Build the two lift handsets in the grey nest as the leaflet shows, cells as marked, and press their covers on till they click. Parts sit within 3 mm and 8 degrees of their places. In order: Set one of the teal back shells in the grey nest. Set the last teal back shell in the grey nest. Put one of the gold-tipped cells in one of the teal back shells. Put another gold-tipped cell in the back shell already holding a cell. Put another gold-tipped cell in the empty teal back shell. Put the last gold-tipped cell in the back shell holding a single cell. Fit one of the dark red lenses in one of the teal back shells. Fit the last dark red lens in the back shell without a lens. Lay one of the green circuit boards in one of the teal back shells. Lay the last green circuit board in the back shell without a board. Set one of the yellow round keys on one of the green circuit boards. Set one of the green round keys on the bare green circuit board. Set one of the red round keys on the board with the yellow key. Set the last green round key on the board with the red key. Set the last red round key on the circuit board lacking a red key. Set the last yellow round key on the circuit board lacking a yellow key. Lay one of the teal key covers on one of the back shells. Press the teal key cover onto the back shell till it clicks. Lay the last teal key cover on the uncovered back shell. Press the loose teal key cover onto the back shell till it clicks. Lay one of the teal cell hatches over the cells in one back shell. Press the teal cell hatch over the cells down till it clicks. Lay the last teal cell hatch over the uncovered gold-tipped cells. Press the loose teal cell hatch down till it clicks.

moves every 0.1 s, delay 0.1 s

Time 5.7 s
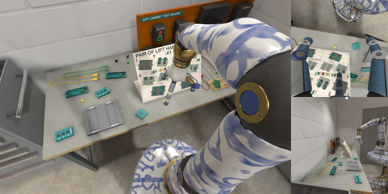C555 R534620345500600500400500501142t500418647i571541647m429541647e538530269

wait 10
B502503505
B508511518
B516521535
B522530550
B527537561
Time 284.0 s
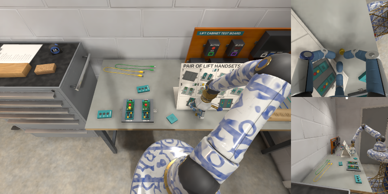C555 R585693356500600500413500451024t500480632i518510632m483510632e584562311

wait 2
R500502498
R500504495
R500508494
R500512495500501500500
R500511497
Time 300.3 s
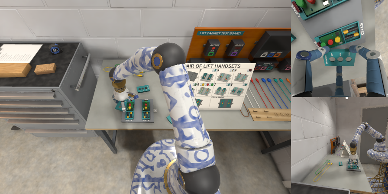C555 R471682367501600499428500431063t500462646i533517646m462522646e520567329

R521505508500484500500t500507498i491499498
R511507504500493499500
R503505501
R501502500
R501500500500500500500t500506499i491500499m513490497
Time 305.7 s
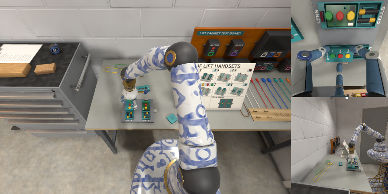C555 R481685370500600500448500415057t500464647i531518647m467519647e528568332

R499500500t500505498i493496498m507496498
R498500500t500503500i498498500m502499500
Ri497498501m503498501
R499499501500499500500t500499501i501500501m499500501
R499499501t500503499i494497498m506497498
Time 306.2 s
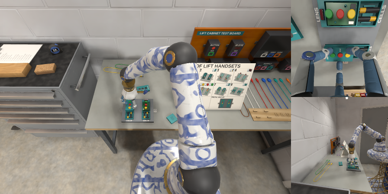C555 R480685370500600500448500414040t500473646i524514647m475515646e527568332

Rt500501500i499500500m502499500
Rt500503499i496498499m504498499
R500500500t500500501i502501501m499500501
hold
R499501500
hold
R500501500
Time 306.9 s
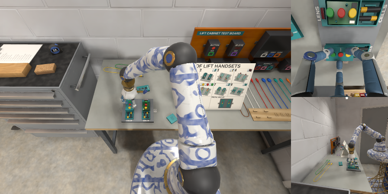C555 R480685370500600500449500414036t500474647i523513647m477513647e527569332

R501502499
R501504499
R500505500
R500505500
R500506500
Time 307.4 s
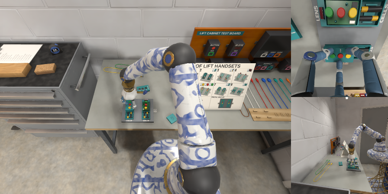C555 R480687370500600500449500414036t500474647i523513647m477513647e527569332

R500508500t500499499
R499508500
R499508500
hold
Rt500501500i497499500m503499500
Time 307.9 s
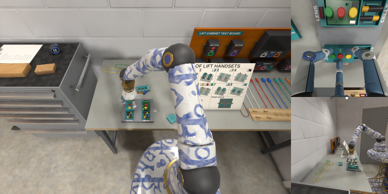C555 R479687371500600500449500414036t500474646i523513646m477513646e526570333

Rt500504499i493497498m507497498
R500505500i494497498m506497498
R500500500t500501500i498499500m501499500
R499494500t500497501i503501501m494503501
R499489500500500500500t500495502i505502502m493504502
R504487507500506500500t500493501i507504501m492505501
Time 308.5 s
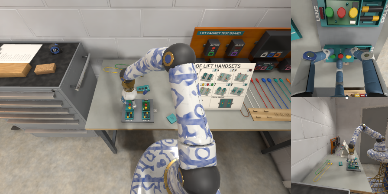C555 R480686370500600500449500414032t500475645i521512645m480511645e527569332

R511489518500515500500t500489501i510506501m489506501
R516493527500524500500t500485500i513508500m487508500
R518497531499532500500t500483500i515509500m485509500
R517500530499536500500t500487500i513507500m488507500
R516501529500537500500
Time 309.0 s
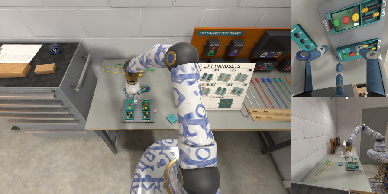C555 R486682380500600500424500435068t500457647i536521647m464521647e529569333

R516500528500538499500m496502500
R516500528500538499500
R517501529500537500500
R518503531500535500500
R517508528500529500500
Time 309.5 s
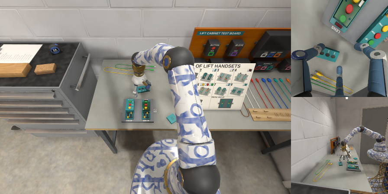C555 R494682395500600499400500499085t500450647i544525647m456525647e528575336

R513514522500519500500
R508516514501511500500
R503514506
R500509501
hold
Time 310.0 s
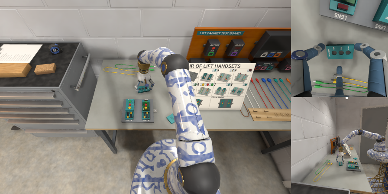C555 R500688405499600500405500531085t500450647i544525647m456525647e527585340

hold
hold
hold
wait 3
R499502499
R499505499
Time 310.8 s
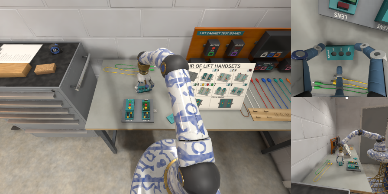C555 R500689405500600500405500531085t500450647i544525647m456525647e527586340

R499509499
R500511499500499500500
R500510499
R500507500t500503500i498499500m502499500
R500503500t500508500i493496500m507496500
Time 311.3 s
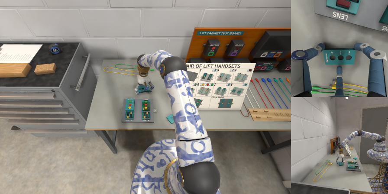C555 R500694405500600500405500530085t500450647i544525647m456525647e527588341

Rt500512500i490494500m510494500
Rt500511500i490494500m510494500
Rt500502499i497499499m503498499
Rt500503498i494498498m508495498
Rt500507498i491497498m512492497
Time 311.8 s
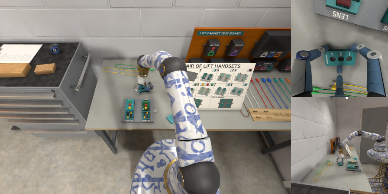C555 R500695405500600500405500530068t500459647i536520647m462522647e526589341

hold
R500499500t500509498i490497498m514491497
R500494500
R500487499m513492497
R501477496500497499500t500507499
R502471490500493499500i490499498
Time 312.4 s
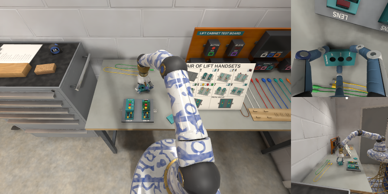C555 R500692405500600500405500530064t500462646i534518646m462522646e527587341

R504474479500481500500
R506484469499469500500
R507492467499463500500
R506497469500461500500i490500499m513491497
R506499471500461500500
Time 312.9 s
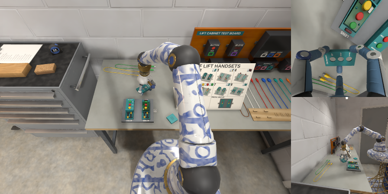C555 R502682393500600500401500490063t500462646i534518646m462522646e532572335

R506500472499462500500
R506500472499463500500
R506500471500464500500i492495498m514493498
R506500472500469500500
R505502475499476500500
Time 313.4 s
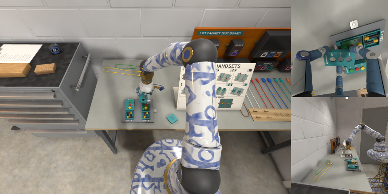C555 R505682378500600500431500428063t500462646i533518646m461522646e540564330

R503505483499486500500i491499498m514491497
R502507491500494500500
R501505497500498500500
hold
Ri491501498m513491497
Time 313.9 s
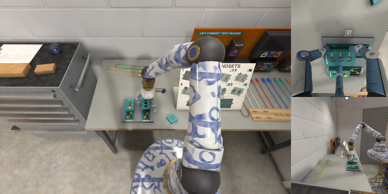C555 R507684370501600500451500413062t500463646i533516646m462522647e543562328

hold
hold
hold
hold
R501500499500501501500
R502501499500502502500
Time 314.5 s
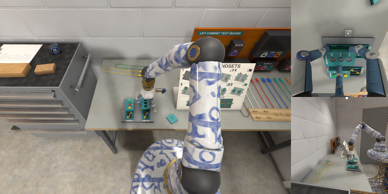C555 R507684370501600500450500413062t500463646i532517646m461521647e543562328

R502503500500502502500
R501504500
R501504500
R500504500i492501499m513490497
R500504500
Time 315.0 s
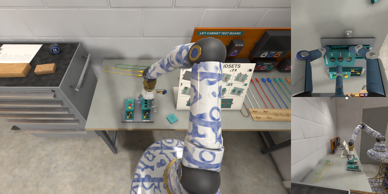C555 R507686370498600500448499414062t500463646i532517646m461521647e544563329

R500504500
R500504500i493497498m515493497
R500504500
R500504500
R500503500
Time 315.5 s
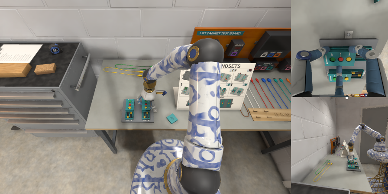C555 R507688370498600500448499414062t500463646i532516646m461522647e544564330

R500502500
R500502500
R500502500
Ri492500498m513491497
R500500500
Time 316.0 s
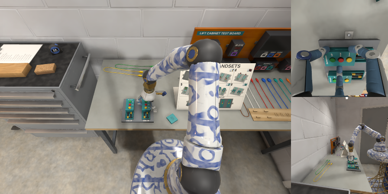C555 R507690370498600500448499414062t500463646i532516645m462522646e543565331

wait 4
Ri492501499m513490497
Rt500505499i494500499m510493498
Rt500502500i498500500m504498500
R500499500t500499500i501500500m500501500
Rt500499500m499501500
Rt500498500i501501500m499500500
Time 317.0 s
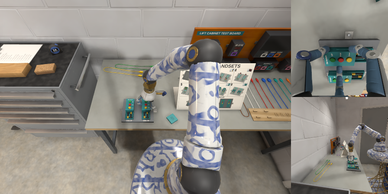C555 R507689370498600500448499414064t500462646i533516645m460523647e543565330

Rt500498500i502502500m498501500
Rt500493500i506505500m495502500
Rt500490500i509507501m494504500
Rt500492500i507506501m497502500
Rm501500500
Rt500499500m503499500
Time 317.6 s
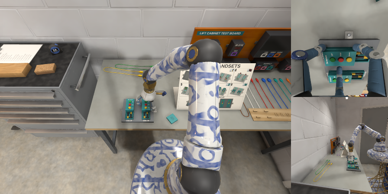C555 R507689370498600500448499414083t500451646i542523646m455526647e543565330

hold
R500499499
hold
R500498500
R500495500
R500493500
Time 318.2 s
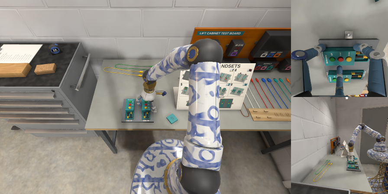C555 R507689370498600500448499414082t500451646i542524646m457525647e543565330

R500491500
R500492500t500503500i497499500m502498500
R500495500t500508500i492496500m507496500
Rt500512500i489494500m510494500
Rt500512500i490494500m510494500
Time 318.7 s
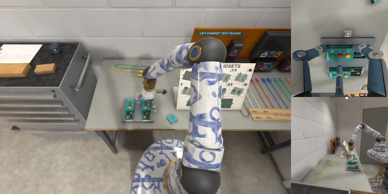C555 R507685370498600500448499414072t500456646i538522647m461522647e544563329

R499500500t500511500i490494500m511494500
Rt500511500i490494500m511494500
R499500500500500499500t500502500i496498499m504498499
R499500500t500506498i492495497m508495497
R498499499500499499500t500503500i498499500m503498500
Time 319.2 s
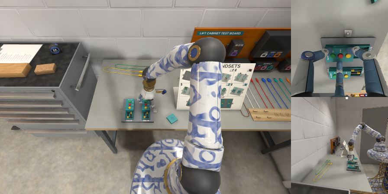C555 R507685370499600500448499414042t500470646i525514646m474515646e543563329

R498499499t500503500i497498500m504498500
R498500500t500499501i501501501m499501501
Rt500501500i499500500m501499500
R499500500t500504499i495497498m505497498
Rt500501500i499500500m501499500
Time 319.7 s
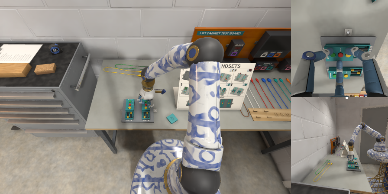C555 R506685370500600500449499414035t500474646i522513646m478513646e542563329

Rt500499501i502501501m498501501
hold
R500501500
hold
R500501500
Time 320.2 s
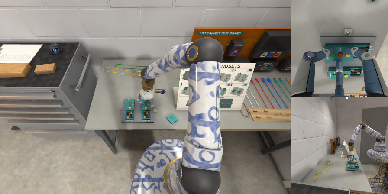C555 R506686370500600500449499414036t500474647i522513646m477513647e542563329

R500503500
R500504499
R500505500
R500506500
R500507500
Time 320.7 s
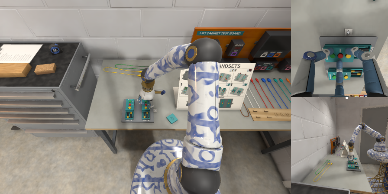C555 R506687370500600500449500414036t500474647i523513646m477513646e542564330

R500508500
R500509500
hold
Ri500500501
Rt500499501
R500508499t500496501i503501502m497501501
R500503499m496501501
R500498500t500495501i504502502
R501493500500499500500m496502501
